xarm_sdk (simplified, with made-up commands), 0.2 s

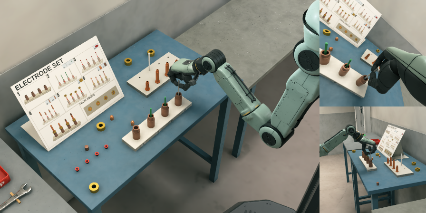R 563 -150 124, 10 -3 -99, 94 -32 10, 0, tips 22 44 128, 25 64 130, 8 54 76, -14 52 68. Base. Camera 103 1056 1402, 28 -62 -74, -91 -41 0
arm.set_servo_cartesian([562.9, -149.8, 123.9, 174.1, 0.0, 71.4])
arm.set_gripper_position(0)
arm.move_thumb(21.6, 44.4, 128.0)
arm.move_index(25.3, 64.3, 130.1)
arm.move_middle(8.4, 54.2, 75.7)
arm.move_ring(-13.8, 51.7, 67.8)
base.move(0.0, 0.0, 0.0)

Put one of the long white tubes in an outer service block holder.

arm.set_servo_cartesian([562.9, -149.9, 117.8, 173.9, 0.0, 71.3])
arm.set_gripper_position(3)
arm.move_thumb(23.6, 48.4, 126.0)
arm.move_index(25.7, 60.9, 128.3)
arm.move_middle(8.5, 53.4, 76.3)
arm.move_ring(-13.8, 50.8, 68.3)
base.move(0.1, 0.0, 0.0)
